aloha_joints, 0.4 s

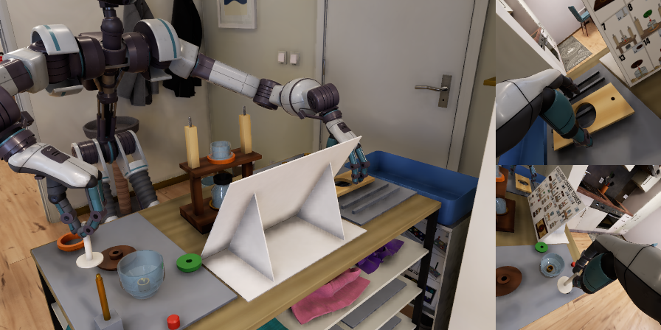R joints 101 56 -64 76 97 -68 -31, 849 -404 216, 0 0 -100, 70 71 0, 2, tips 20 46 153, 31 71 155, 6 65 153. L joints 68 53 -37 91 50 -67 22, 825 415 70, 0 0 -100, -100 4 0, 106, tips 21 5 154, 34 -121 155, 9 -121 154. Torso joints 448. Base. Camera 1548 -568 588, -72 58 -38, 64 77 -3
[1.194, 0.922, -0.638, 1.593, 0.872, -1.167, 0.381, 0.89, 0.021, 0.005, 0.154, 0.034, -0.121, 0.155, 0.009, -0.121, 0.154, 1.760, 0.982, -1.120, 1.323, 1.689, -1.188, -0.541, 0.02, 0.020, 0.046, 0.153, 0.031, 0.071, 0.155, 0.006, 0.065, 0.153, 0.448, 0.000, 0.000, 0.000]

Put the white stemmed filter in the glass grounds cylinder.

[1.196, 0.922, -0.638, 1.594, 0.873, -1.168, 0.381, 0.89, 0.021, 0.005, 0.154, 0.034, -0.121, 0.155, 0.009, -0.121, 0.154, 1.883, 0.970, -1.112, 1.393, 1.680, -1.296, -0.410, 0.00, 0.024, 0.054, 0.151, 0.030, 0.064, 0.152, 0.006, 0.065, 0.153, 0.448, 0.000, 0.000, 0.000]
